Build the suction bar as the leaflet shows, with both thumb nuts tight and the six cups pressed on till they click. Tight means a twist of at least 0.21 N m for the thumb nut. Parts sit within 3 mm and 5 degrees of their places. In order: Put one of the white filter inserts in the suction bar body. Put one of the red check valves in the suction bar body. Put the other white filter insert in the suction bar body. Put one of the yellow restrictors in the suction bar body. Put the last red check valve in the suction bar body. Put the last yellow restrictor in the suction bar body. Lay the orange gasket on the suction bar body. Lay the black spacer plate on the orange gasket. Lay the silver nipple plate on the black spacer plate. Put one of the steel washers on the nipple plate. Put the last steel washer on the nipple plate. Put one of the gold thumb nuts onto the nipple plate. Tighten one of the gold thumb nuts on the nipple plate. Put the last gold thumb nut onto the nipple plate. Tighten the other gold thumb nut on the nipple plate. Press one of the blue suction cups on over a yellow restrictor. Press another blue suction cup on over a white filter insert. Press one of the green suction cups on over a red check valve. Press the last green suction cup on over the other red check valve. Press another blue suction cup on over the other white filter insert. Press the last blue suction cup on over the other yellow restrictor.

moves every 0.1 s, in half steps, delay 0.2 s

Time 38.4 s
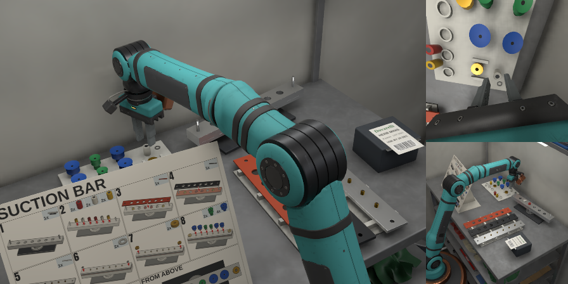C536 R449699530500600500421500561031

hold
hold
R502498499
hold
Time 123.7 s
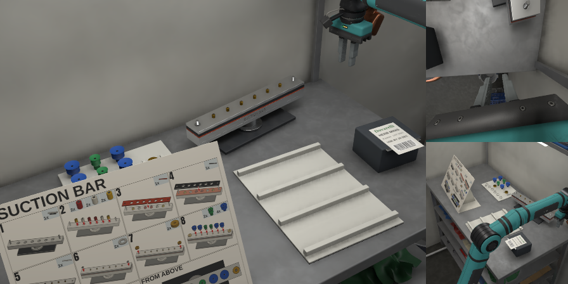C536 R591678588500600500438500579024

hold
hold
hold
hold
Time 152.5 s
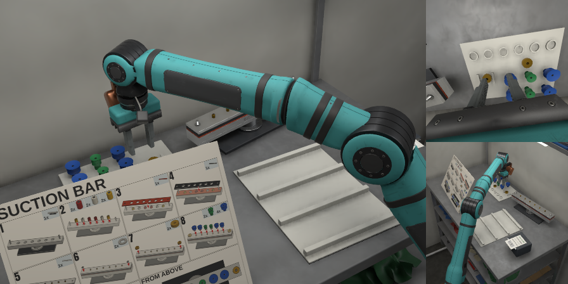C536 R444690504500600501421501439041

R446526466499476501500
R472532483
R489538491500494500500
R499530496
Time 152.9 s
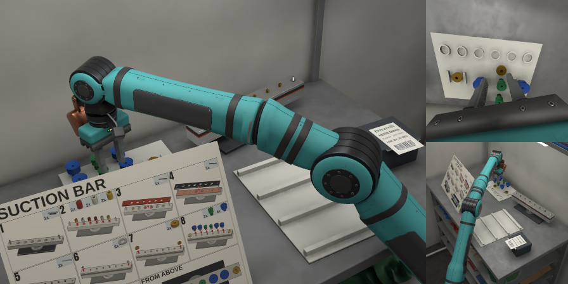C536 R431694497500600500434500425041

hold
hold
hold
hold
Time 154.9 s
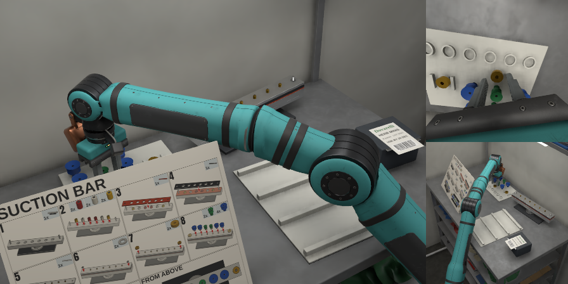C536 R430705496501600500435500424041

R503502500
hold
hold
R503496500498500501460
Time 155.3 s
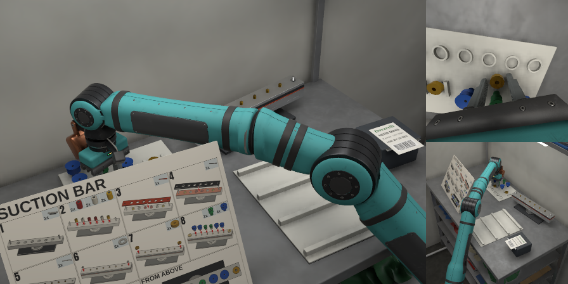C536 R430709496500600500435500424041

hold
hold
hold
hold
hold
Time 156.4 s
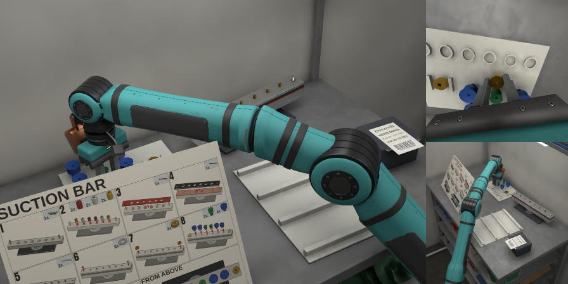C536 R430701496500600500435500424028

R548446530500464500500
R568452546500446500500
R595458563500424500500
R615460578500406500500
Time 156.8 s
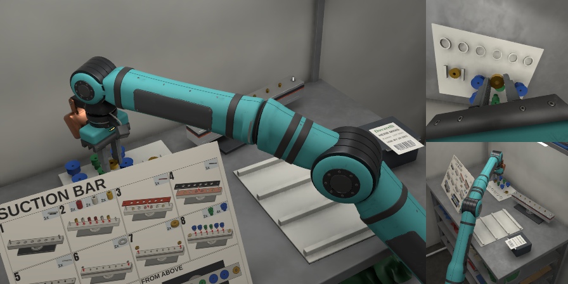C536 R435692499500600500446500416028

R628462585500392500500
R632460589500386500500
R632462590500384500500
R632462590502384500500
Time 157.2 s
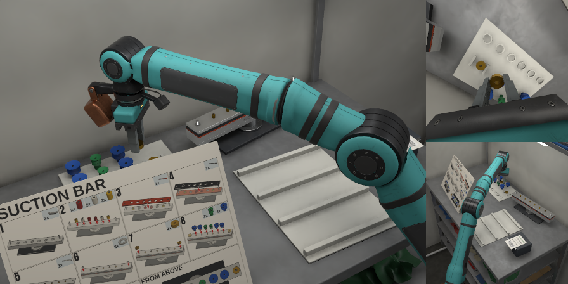C536 R453686512500600500496500400028

R631464587502390500500
R623470581500400500500
R592498560500426500500
R555526537500456500500
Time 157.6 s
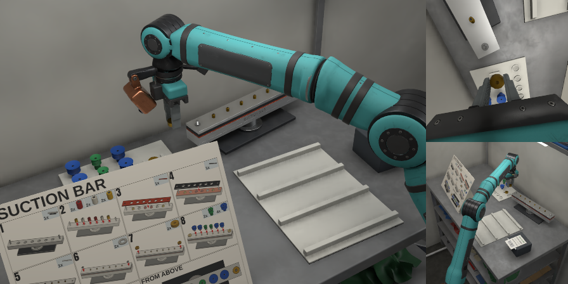C536 R474680526499600500557501418028

R524532516501480499500
R508520503
hold
hold
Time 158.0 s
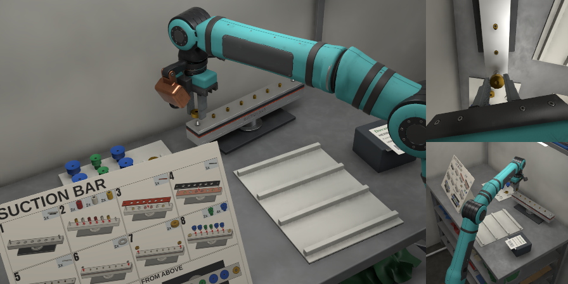C536 R484683533500600500577500436028

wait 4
R503498500
R501502502
R501506502
R500508500
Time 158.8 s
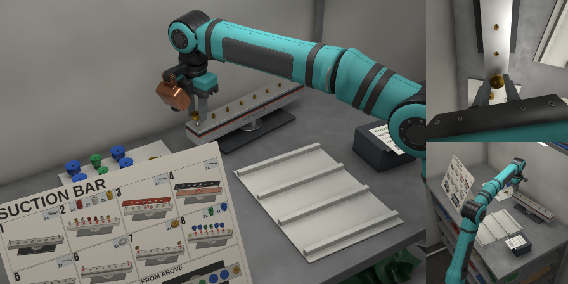C536 R484684533500600500577500436028

R502506499
R502506499
R503506500
R503506500
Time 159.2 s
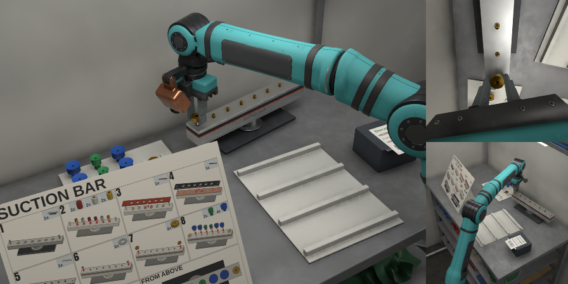C536 R483686533500600500577500436028

R503504500
hold
hold
R503500500500546500500
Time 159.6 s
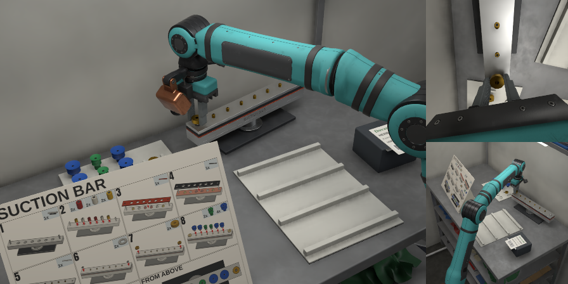C536 R483687533500600500577500436028

R503500500500590500500
R503500500500628500500
R503500500500638500500
R502500501500642500500
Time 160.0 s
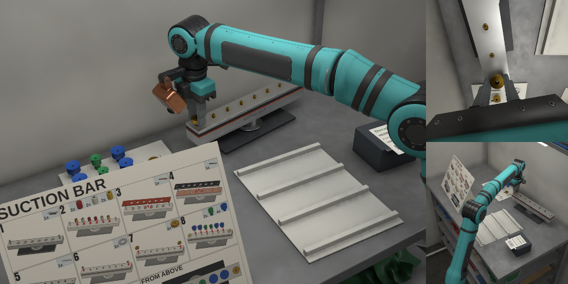C536 R483687533500600500548500412027

R502500501500644500500
R502500500500644500500
R502500500500642500500
R503500501500642500500
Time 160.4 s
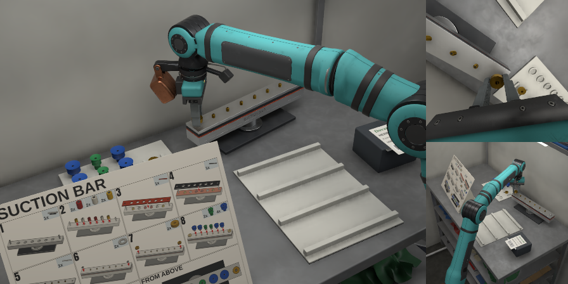C536 R483687533500600500469500405027

R503500501500642500500
R503500500500642500500
R502500501500642500500
R502500501500642500500
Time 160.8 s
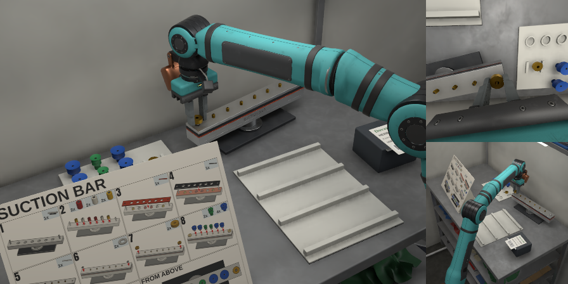C536 R483687533500600500410499456027

R502500501500644500500
R502500500500644500500
R502500502500644500500
R503500501499642498500
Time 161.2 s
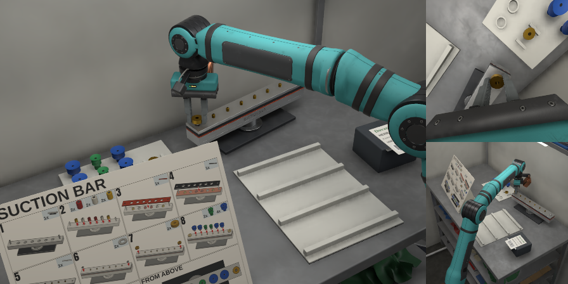C536 R483687533499600500406499535027

R503500501499642498500
R503500500500642500500
R504500501500642500500
R504500502498642499500
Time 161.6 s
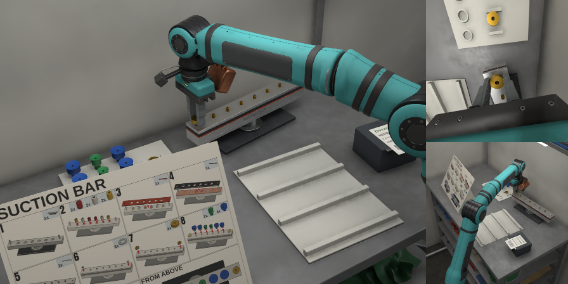C536 R483687533499600500461500592027

R504500501498636500500
R504500500498598500500
R504500499500554500500
hold
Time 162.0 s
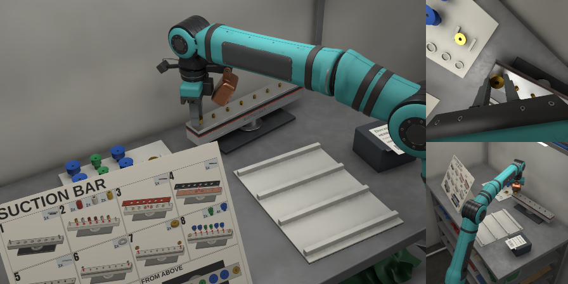C536 R483687533500600500534500594027

hold
hold
hold
R502496499
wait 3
R504496500500500500511
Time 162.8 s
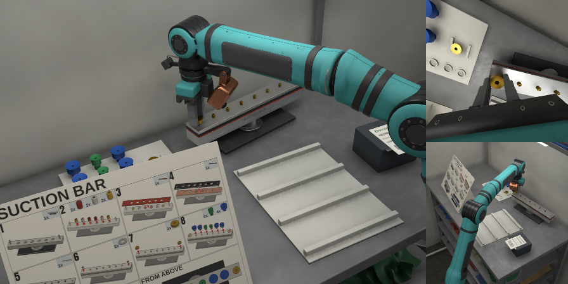C536 R483687533500600500542500591027

hold
hold
R502498499
R502498499500484500500
R502500499498442501500
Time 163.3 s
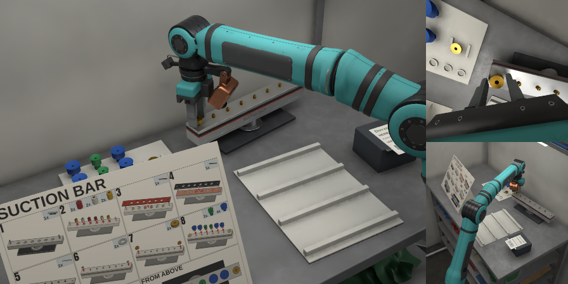C536 R483687533500600500542500591038

R502498499498400501500
R502498499500372500500
R502498500500362500500
R502498500502360500500
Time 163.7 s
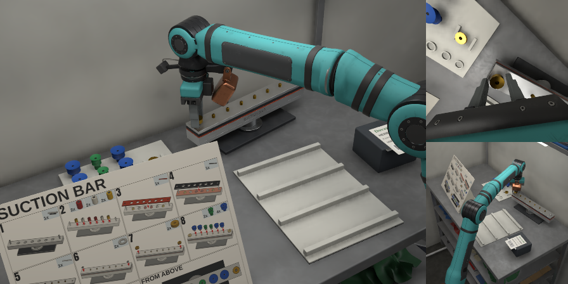C536 R483687533500600500499500600038

R504498501500360500500
R503496499500360500500
R503496500499360502500
R501496499500360503500
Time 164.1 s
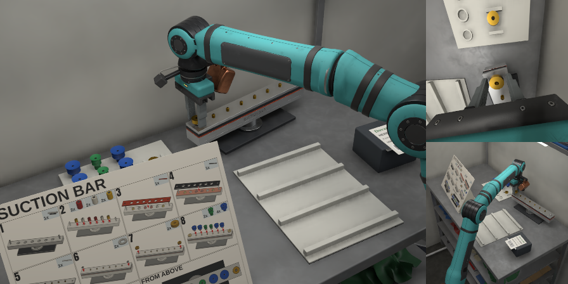C536 R483687533500600500427500569038

R504496500501360502500
R504496499501358502500
R504496499500358500500
R502498500500360500500
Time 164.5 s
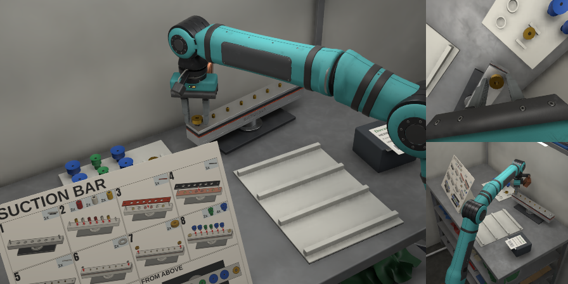C536 R483687533500600500400500495038

R502498500500360500500
R503498499499360502500
R503496500499360502500
R503496500500360503500
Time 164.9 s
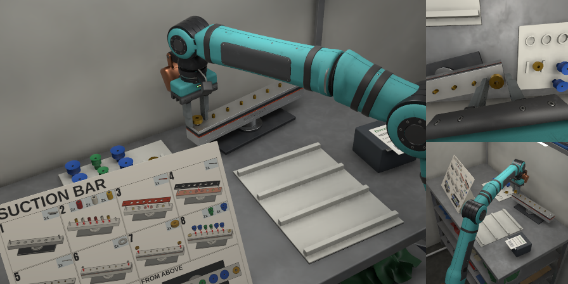C536 R483687533500600500434500425038

R503496501501360502500
R504496499501360502500
R504498500500360500500
R502498500500360500500
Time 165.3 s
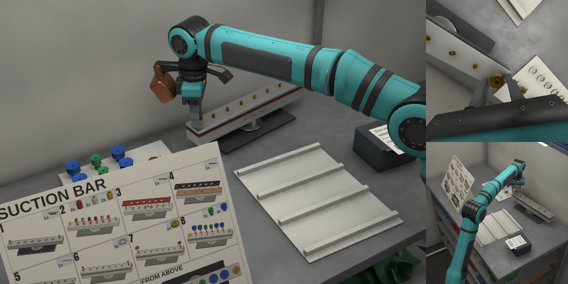C536 R483687533500600500509500400038

R502498501500360500500
R503498499500358500500
R503496500500358500500
R503496500500360500500
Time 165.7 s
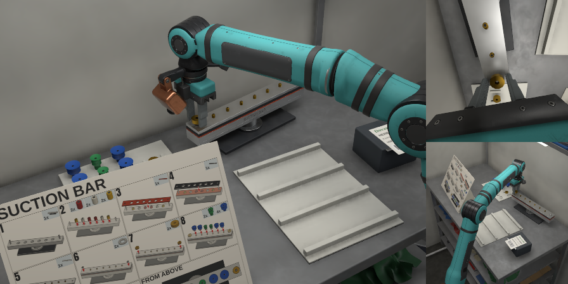C536 R483687533500600500578500437038

R503496501500360500500
R502498499500368500500
R504498500500404500500
R502498498500448500500
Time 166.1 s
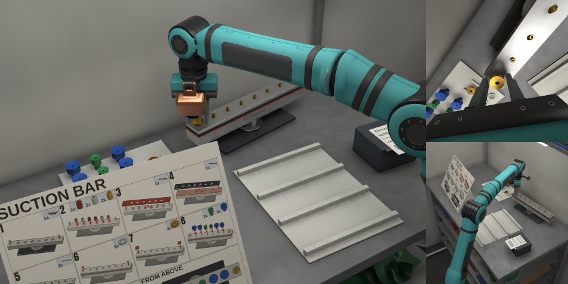C536 R483687533500600500599500512038

hold
R503496499500496500462
hold
hold
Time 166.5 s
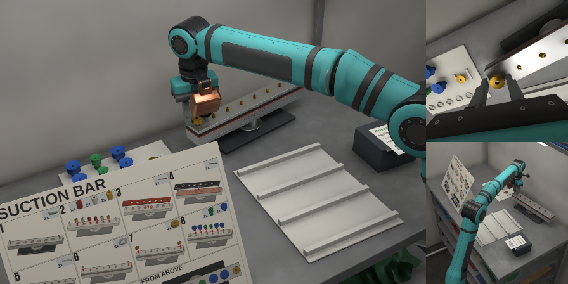C536 R483687533500600500594500535029

hold
R502496501500508500500
R502496501500546500500
R502496501500588500500
R502496501500624500500
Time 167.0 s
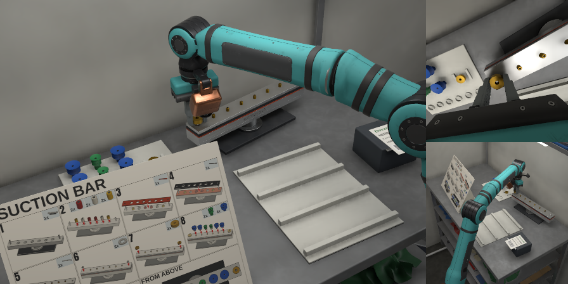C536 R483687533500600500594500533027

R502496500500636500500
R502496500500640500500
R502496500500640500500
R502496499500642500500
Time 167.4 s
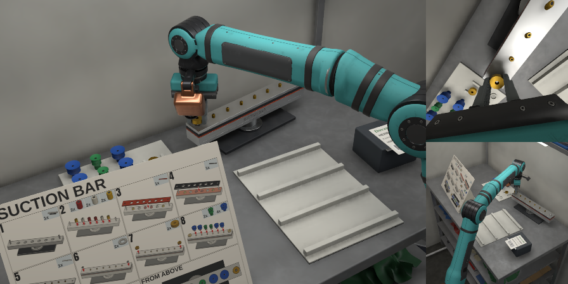C536 R483687533500600500595500468027

R502496499500642500500
R503496500500642500500
R503496499500640500500
R503496499500640500500
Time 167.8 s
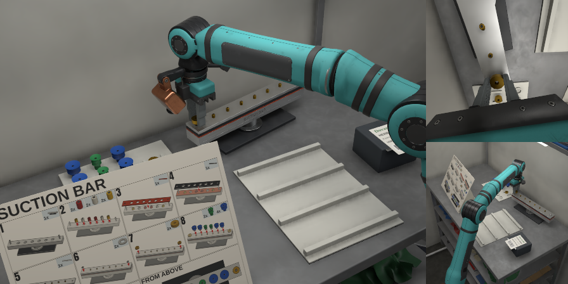C536 R483687533500600500542500409027

R502496500500640500500
R502496500500640500500
R502496499500640500500
R502496499500640500500
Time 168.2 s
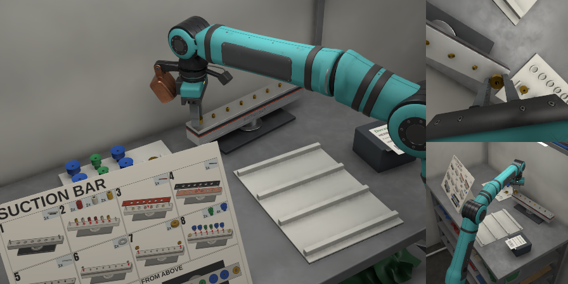C536 R483687533500600500464500407027

R502496499500640500500
R503496500500642500500
R503496499500642500500
R502496499500640500500
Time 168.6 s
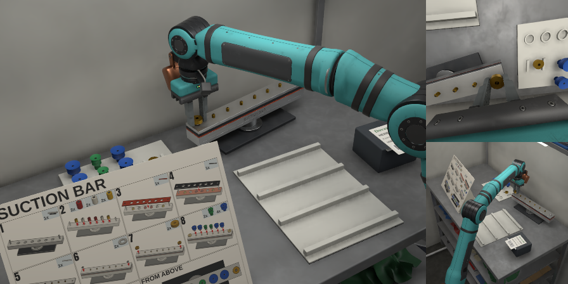C536 R483687533500600500408500461027

R502496500500640500500
R502496500500640500500
R502496499500640500500
R502496499500640500500
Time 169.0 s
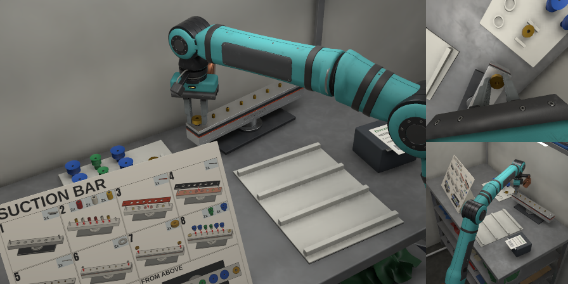C536 R483687533500600500408500540027

R502496499500640500500
R501496498500642500500
R503496499500642500500
R502496501500640500500
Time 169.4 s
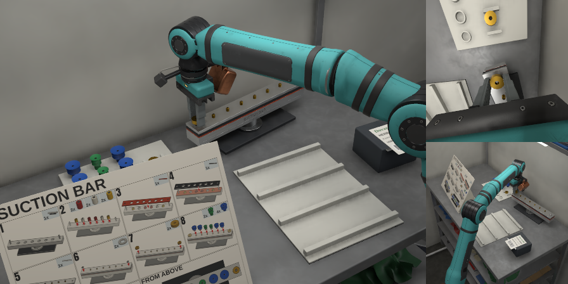C536 R483687533500600500465500594027

R502496500500608500500
R502496500500564500500
hold
hold
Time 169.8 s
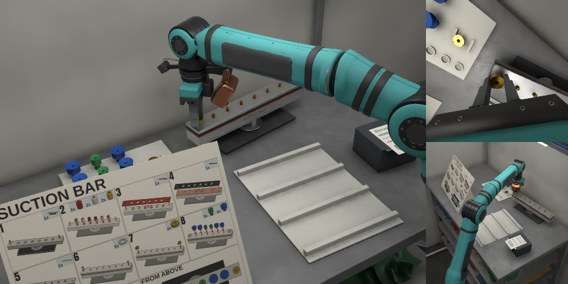C536 R483687533500600500536500593027

hold
R502496499500500500511
hold
hold
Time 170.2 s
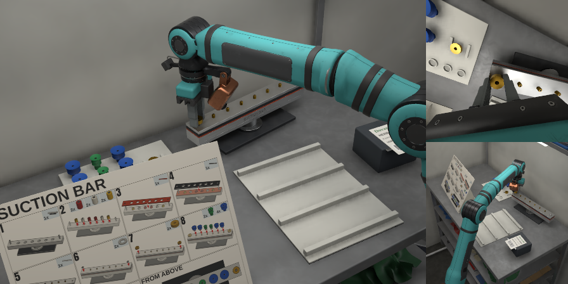C536 R483687533500600500542500591027

hold
hold
R503498501500468500500
R503498501500424500500
R502498499500384500500
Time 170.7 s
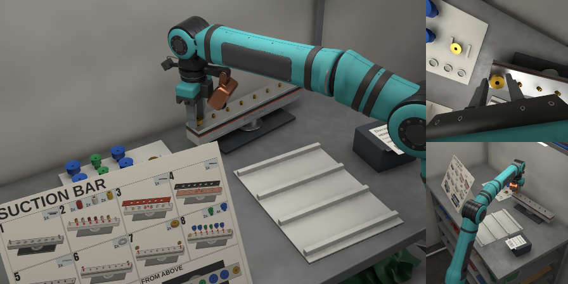C536 R483687533500600500542500591038

R504496499500366500500
R504496498500360502500
R504496500500360502500
R502498501499360502500
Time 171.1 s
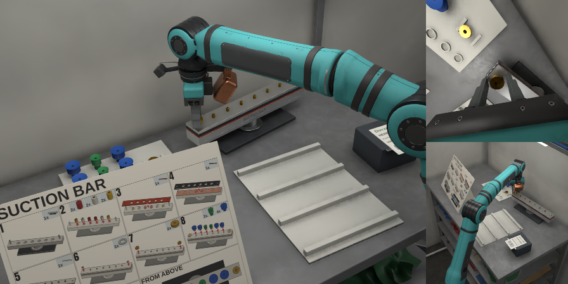C536 R483687533500600500481500598038

R502498501500360500500
R503498500500360500500
R503496497501360502500
R504496498501360502500
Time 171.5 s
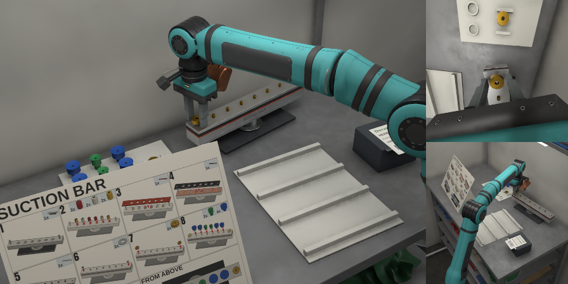C536 R483688533500600500416500554038

R502496499501360502500
R502498500500358500500
R502498500500360500500
R503496499500360500500
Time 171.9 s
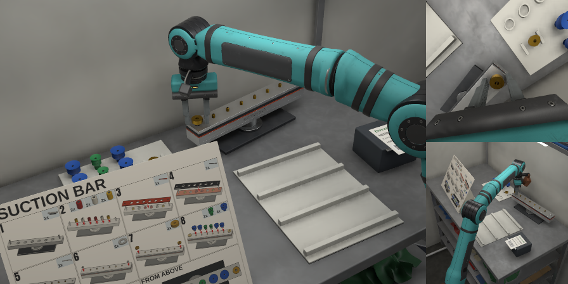C536 R483687533500600500403500477038

R504496500501360503500
R503496500500360503500
R503498500500360503500
R502498499500360500500
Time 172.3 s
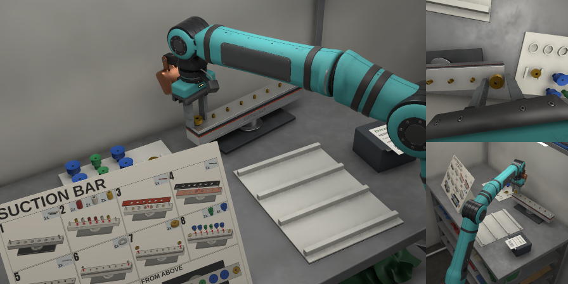C536 R483687533500600500449500414038

R502498500500358500500
R504496500500358500500
R504496501500360500500
R504496500500360500500
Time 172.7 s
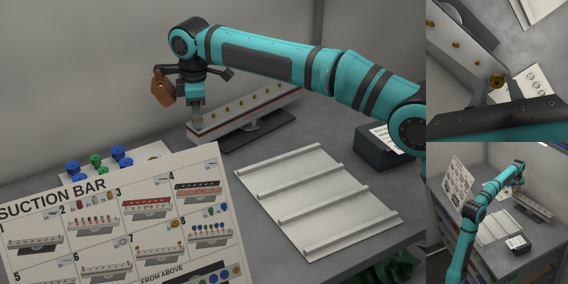C536 R483688533500600500527500404038

R503498499500360500500
R503498500500360500500
R503498501500360500500
R503496501500360500500
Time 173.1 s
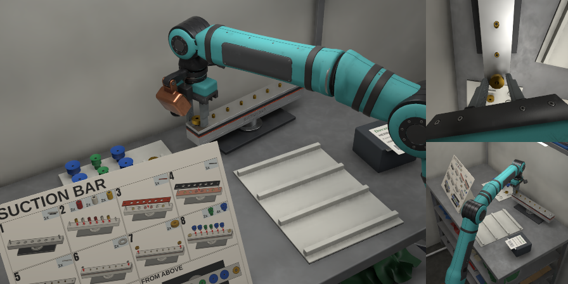C536 R483687533500600500588500453038

R502496500500380500500
R502496500500422500500
hold
R503498499500490500500
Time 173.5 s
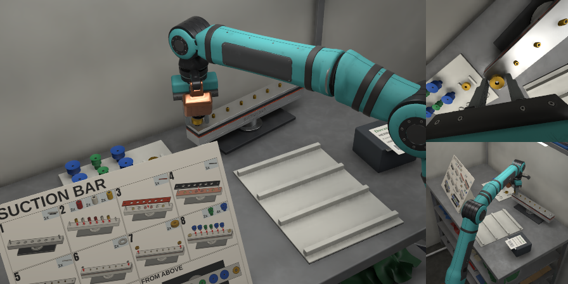C536 R483687533500600500597500526038

R503498499500498500462
hold
hold
hold
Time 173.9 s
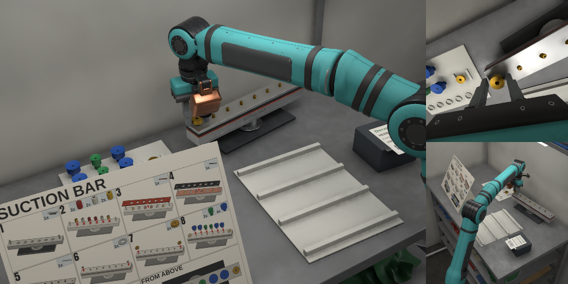C536 R483688533500600500594500535029

R503496499500520500500
R503496499500562500500
R503496499500604500500
R502496500500630500500
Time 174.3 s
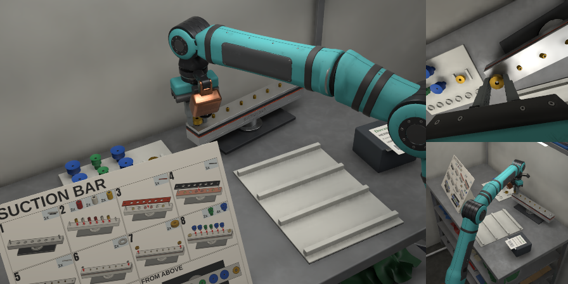C536 R483688533500600500595500530027

R502496500500638500500
R502496500500640500500
R502496499500642500500
R502496499500642500500
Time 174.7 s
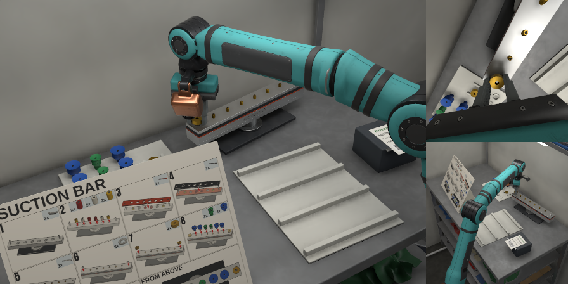C536 R483688533500600500592500461027

R502496499500640500500
R503496500500640500500
R503496499500640500500
R502496499500640500500
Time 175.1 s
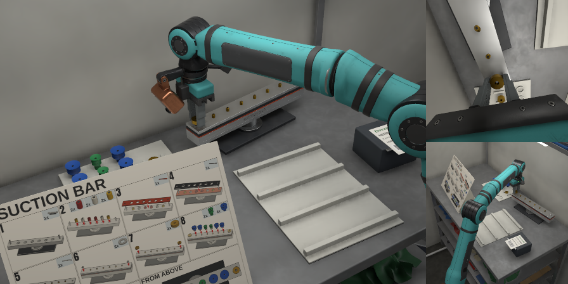C536 R483688533500600500535500406027

R502496500500640500500
R502496500500640500500
R502496499500642500500
R502496499500642500500
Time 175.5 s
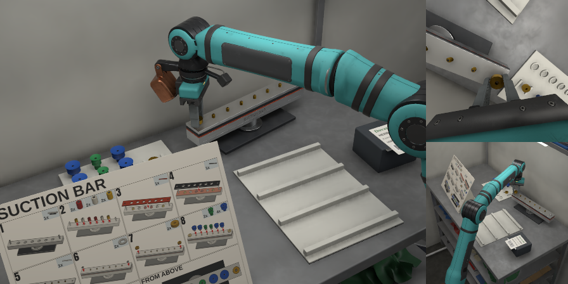C536 R483688533500600500457500410027

R501496499500642500500
R503496500500640500500
R503496499500640500500
R502496500500640500500
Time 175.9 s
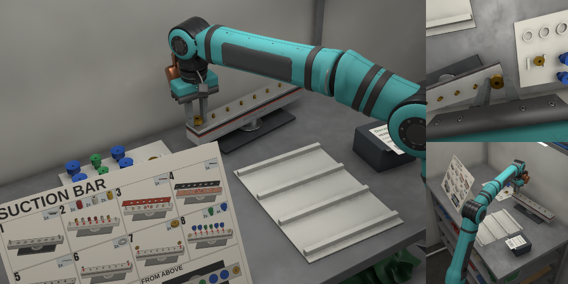C536 R483688533500600500405500469027

R502496500500640500500
R502496500500640500500
R502496499500640500500
R502496499500640500500
